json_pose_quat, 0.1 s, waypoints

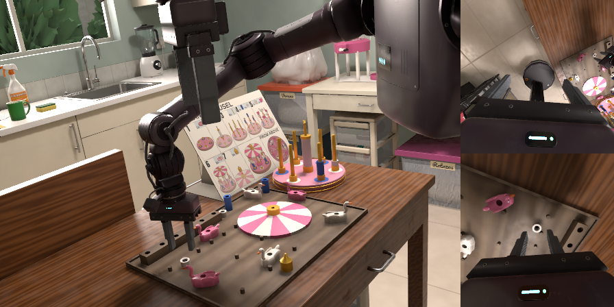R 552 -253 67, -1 0 -100, 94 -35 -1, 40. L 445 161 478, 0 0 -100, 21 -98 0, 110. Base. Camera 423 702 586, -1 -95 -31, -99 6 -13
{"right": {"position": [0.552, -0.253, 0.067], "rotation": [0.001, -0.820, -0.572, 0.004], "gripper": 0.040}, "left": {"position": [0.445, 0.161, 0.478], "rotation": [0.001, -0.994, -0.105, 0.001], "gripper": 0.110}, "base": [0.000, 0.000, 0.000]}

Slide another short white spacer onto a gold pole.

{"right": {"position": [0.553, -0.255, 0.059], "rotation": [-0.003, -0.823, -0.568, 0.000]}, "left": {"position": [0.444, 0.159, 0.478], "rotation": [0.000, -0.995, -0.098, -0.002]}}
